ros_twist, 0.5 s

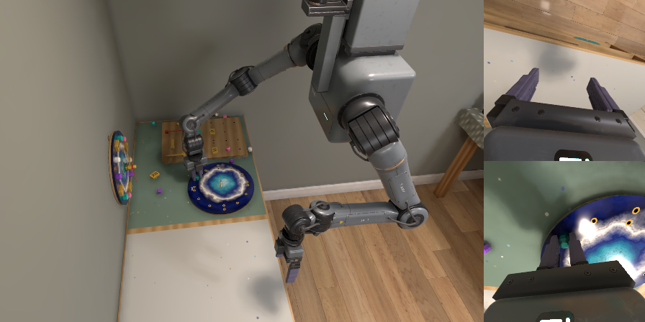R 509 -211 32, 0 0 -100, -94 -33 0, 21. L 246 348 171, 9 18 -98, -8 98 18, 94. Base. Camera 499 887 1233, -12 -69 -71, -99 15 3

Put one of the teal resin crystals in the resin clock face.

right_twist: {linear: {x: 0.000, y: 0.000, z: 0.000}, angular: {x: 0.00, y: 0.00, z: 0.00}}
right_gripper: {position: 0.039}
left_twist: {linear: {x: 0.000, y: 0.000, z: 0.000}, angular: {x: 0.00, y: 0.00, z: 0.00}}
left_gripper: {position: 0.094}
cmd_vel: {linear: {x: 0.000, y: 0.000}, angular: {z: 0.000}}
